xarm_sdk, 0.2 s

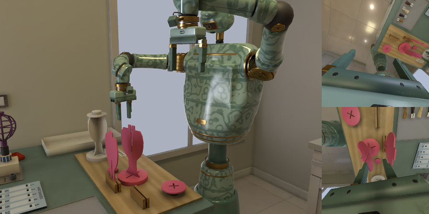R 465 -183 339, 0 1 -100, 100 1 0, 42. L 487 216 578, 1 0 -100, 0 -100 0, 110. Base. Camera 1096 782 628, -65 -73 -21, -75 66 0
right.set_servo_cartesian([465.0, -183.3, 339.3, -179.7, -0.5, 90.3])
right.set_gripper_position(323)
left.set_servo_cartesian([487.1, 216.3, 577.5, -180.0, -0.7, 0.2])
left.set_gripper_position(850)
base.move(0.0, 0.0, 0.0)

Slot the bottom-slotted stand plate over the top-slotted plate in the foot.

right.set_servo_cartesian([504.7, -172.7, 333.1, -179.9, -0.5, 84.6])
left.set_servo_cartesian([487.4, 216.6, 577.3, -180.0, -0.7, 0.2])
